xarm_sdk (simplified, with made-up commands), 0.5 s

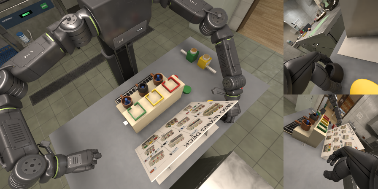R 448 -449 201, 0 0 -100, 34 94 0, 22, tips 13 22 104, 20 57 105, 6 56 105, -9 34 55, -18 33 50. L 664 170 17, 0 0 -100, -87 50 0, 54, tips 13 -5 105, 20 -72 106, 6 -71 105, -8 -34 55, -18 -33 50. Base. Camera 626 -273 750, -43 22 -88, 62 78 -10
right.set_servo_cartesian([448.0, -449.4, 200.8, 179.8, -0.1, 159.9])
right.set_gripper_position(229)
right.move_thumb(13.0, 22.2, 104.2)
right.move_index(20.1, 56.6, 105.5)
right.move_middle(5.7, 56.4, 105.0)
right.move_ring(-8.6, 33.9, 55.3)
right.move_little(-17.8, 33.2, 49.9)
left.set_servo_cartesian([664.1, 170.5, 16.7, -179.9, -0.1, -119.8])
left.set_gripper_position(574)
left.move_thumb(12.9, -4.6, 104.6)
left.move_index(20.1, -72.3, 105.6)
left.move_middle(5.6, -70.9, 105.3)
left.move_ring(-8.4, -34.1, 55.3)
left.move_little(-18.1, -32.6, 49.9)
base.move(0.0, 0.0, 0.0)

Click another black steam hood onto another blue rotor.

right.set_servo_cartesian([447.9, -449.4, 200.9, 179.9, -0.1, 159.9])
right.set_gripper_position(230)
right.move_thumb(12.9, 22.3, 104.2)
right.move_index(20.0, 57.3, 105.5)
right.move_middle(5.7, 56.3, 105.0)
right.move_ring(-8.7, 34.0, 55.0)
right.move_little(-18.3, 33.2, 49.4)
left.set_servo_cartesian([636.9, 181.0, 70.2, -180.0, 0.7, -120.8])
left.set_gripper_position(379)
left.move_thumb(13.9, -24.6, 102.6)
left.move_index(19.6, -61.9, 104.5)
left.move_middle(4.9, -58.8, 103.2)
left.move_ring(-8.4, -34.1, 51.2)
left.move_little(-16.6, -32.6, 46.4)
